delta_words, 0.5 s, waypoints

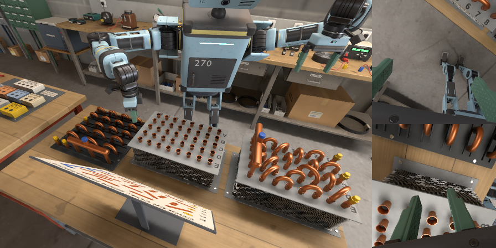R -210 508 596, 1 100 0, -16 0 99, 36. L 508 265 637, 0 100 0, -100 0 -4, 110. Base. Camera 705, 3 67 74, 100 -5 0

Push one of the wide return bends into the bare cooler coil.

R left 109 down 116 near 5 cw 29 L right 0 B500500500
